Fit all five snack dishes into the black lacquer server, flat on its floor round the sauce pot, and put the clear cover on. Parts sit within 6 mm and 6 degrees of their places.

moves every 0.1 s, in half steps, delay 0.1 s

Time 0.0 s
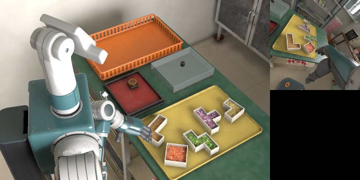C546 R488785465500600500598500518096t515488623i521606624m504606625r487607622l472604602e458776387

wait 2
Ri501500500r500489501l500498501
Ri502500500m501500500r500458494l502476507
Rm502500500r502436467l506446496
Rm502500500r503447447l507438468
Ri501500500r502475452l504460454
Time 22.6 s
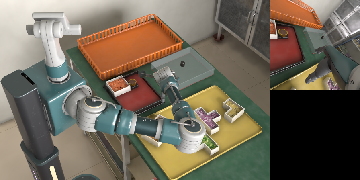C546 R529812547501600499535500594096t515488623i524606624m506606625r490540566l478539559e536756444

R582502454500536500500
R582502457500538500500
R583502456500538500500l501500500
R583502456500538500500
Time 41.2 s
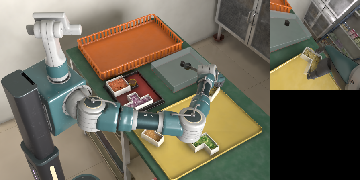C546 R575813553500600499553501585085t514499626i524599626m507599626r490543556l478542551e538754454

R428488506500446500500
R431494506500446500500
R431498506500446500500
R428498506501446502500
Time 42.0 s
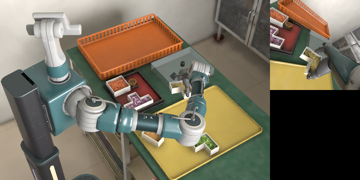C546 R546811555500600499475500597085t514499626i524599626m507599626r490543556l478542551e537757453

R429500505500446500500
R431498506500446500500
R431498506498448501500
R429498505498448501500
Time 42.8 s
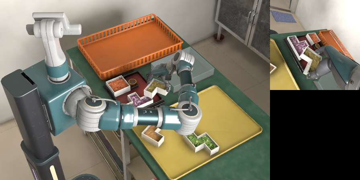C546 R516811558500600499412500548085t516498626i523599626m506598626r490543556l478542551e537760467

R429498508498448501500
R429500508500446500500
R429500505499446498500
R429500505499448498500e481500560
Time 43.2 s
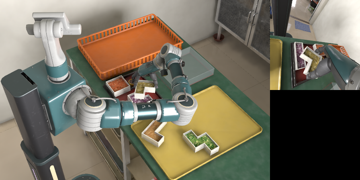C546 R501811559500600499400500509085t516498626i523599626m506598626r490543556l478542551e534761479

R429502505500448500500t501537499e478500562
R431504504498448501500e474500564
R436506503498452501500
R444508505500458500500
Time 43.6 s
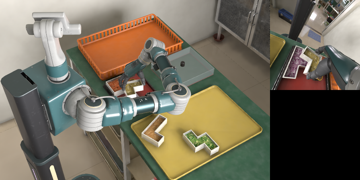C546 R487812560500600499404500470085t515498626i523599626m506598626r490543556l478542551e530761492

R459514503499468498500
R472514501499480498500
R484508501500490500500
hold
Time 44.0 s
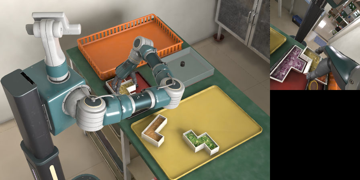C546 R479814561501600499413500451085t515499626i523599626m506598626r490543556l478542551e525763501

hold
Rt500536499
hold
hold
R500500500498500501500
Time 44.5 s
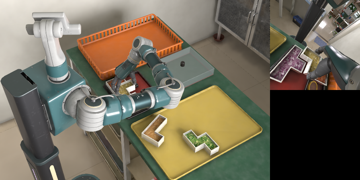C546 R479814561500600499413500451085t514498626i523599626m506598626r490543556l478542551e524763501

R500502500498500504500
R500504500
R497508499
R497510499
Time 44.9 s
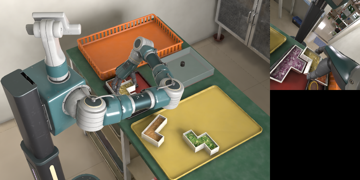C546 R480815561499600498413498451085t514498625i523598626m506598626r490543556l478542551e524764501

R497510499
R498508501
R497508499
R497510499
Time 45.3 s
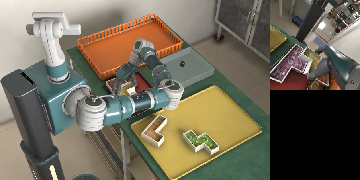C546 R480817561499600498413498451085t514498625i523598626m506598626r490543556l478542551e524765501

R497510499
R498510501
R498508501t503536499
R497508499
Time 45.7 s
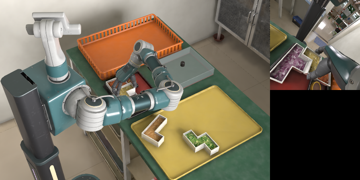C546 R479820561499600498413498451085t514498625i523598626m506598626r490543556l478542551e523766501

R497508499
R498510501
R498510501
R497508499
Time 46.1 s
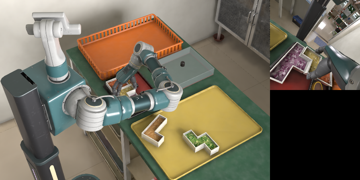C546 R480822561499600498413498451085t515498625i523598626m506598626r490543556l478542551e523767501

R497508499
R497508499e499498503
R496506500
R496506500
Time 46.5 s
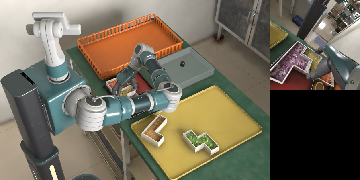C546 R479824561499600498413498451085t515498625i523598626m506598626r490543556l478542551e523768501

R497508499
R497506499
R497502499
hold
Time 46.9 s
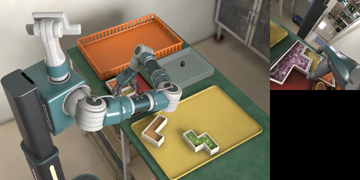C546 R479826561499600498413498451085t515498625i523598626m506598626r490543556l478542551e523768501

hold
R497502499t500518502i500491502m500490501
R497502499500498500500t500501500i500500501m500500501
Rt500499500i500501500m500501500
Rt500499500i500501500m500502500
Rt500499500i500501500m500502500
Rt500499500i500502500m500503500
hold
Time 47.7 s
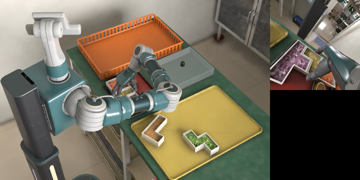C546 R479826561498600498414497450092t515494625i524602626m506601626r490543556l478542551e522769502

hold
R498482501
R501466497500502500500
R518456484500510500500m500501500r500500501l500500501
R538454466500520500500t500496499i500504499m500503500r500500503l501498503
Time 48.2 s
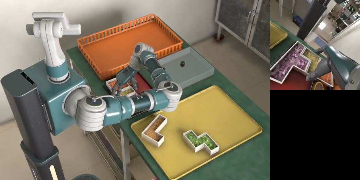C546 R479822561498600498413497450093t515494625i524601626m506602626r490543556l478542551e523767501

R559464451502530499500t500495499r500499504l501498506e545478421
R568480440500536500500m500503499r500498507l500499503e545484403
R573490436500538500500t500497499i500502499r500499504l501498503e537488395
R573494436500538500500r500500504l500498503
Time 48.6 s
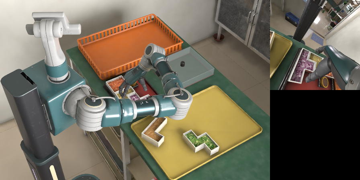C546 R491815551499600499405498469096t515490624i524604625m507605626r490541560l479540555e532763485

R574496438500538500500r500500502
R574498438500540500500t500499500r500500502l500500502
R574498438499540498500r500500502
R572498438499538498500r500500502l500501501
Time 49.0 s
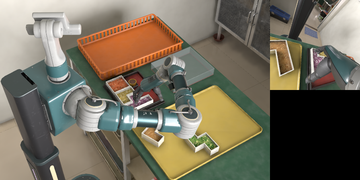C546 R508814537498600499400498498096t515488623i524606624m507606625r490541564l478538558e537762462

R572498438500538500500r500499501e495482411
R574498438500538500500e491480416
R574498438499538498500e487482420
R574498438499538498500e484484427
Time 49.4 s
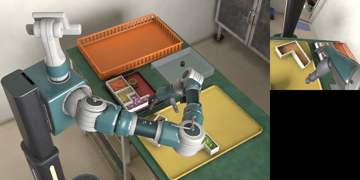C546 R524814523498600500404499527096t515488623i524606624m507606625r490540566l478539559e536758442

R574498438500538500500
R574498438500538500500
R574498438499538498500
R573498436499540498500
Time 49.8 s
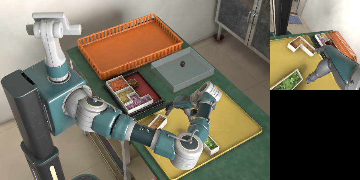C546 R541814509498600500415499553096t515488623i524606624m507606625r490540566l478539559e532755427

R573500436499540498500
R573502439499538498500
R567508445499534498500
R559512451499530498500
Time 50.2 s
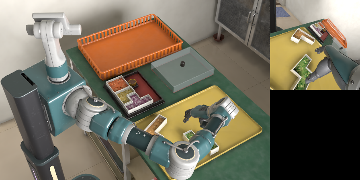C546 R558814496499600499435500576096t515488623i524606624m507606625r490540566l478539559e527753417

R541516464499522498500
R524518478501514497500e496498493
R508512490e499498498
R501504497e500498500
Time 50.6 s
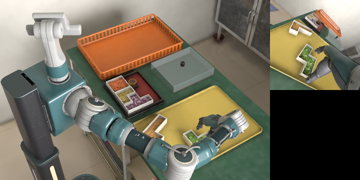C546 R567818487499600499449500586096t515488623i524606624m507606625r490540566l478539559e526752414

hold
hold
R498510501498500501500
R498522501497500502500
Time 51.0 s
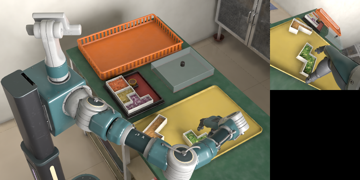C546 R568818487500600499449501586096t515488623i524606624m507606625r490540566l478539559e526752414

R497530502
R497530502t500502501i500498501m500497500
R498524501t500505502i500496502
R497516499t500502500i500494501
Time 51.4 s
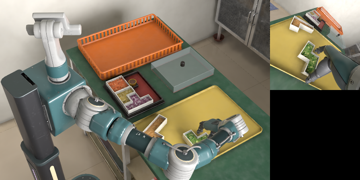C546 R568824487499600498449501586096t515488623i524606624m507606625r490540566l478539559e527754416

R497508499t500506501i500489501m500494500
Rt500510500i500497500m500489500
R498500501t500510503i500501500m500496501
Rt500524504i499495502m500492501r500501498l501500498
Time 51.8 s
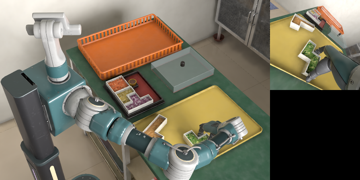C546 R568827487499600498449501586090t515492624i524597626m506599625r490540566l478539559e527755417

Rt501536501i499482503m500485500r500500497
Rt501538500i499479503m499482499l501501497
Ri499478503m499481499r500500497
Rr500500497l501500498
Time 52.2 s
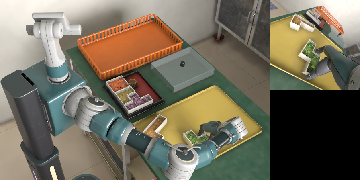C546 R568827487499600498449501586086t515498626i523599626m507598626r490540563l479539557e527755417

Rl500500498
Rr500500497l500500498
R497498499
R497486499r500500497l500501498
R495468503
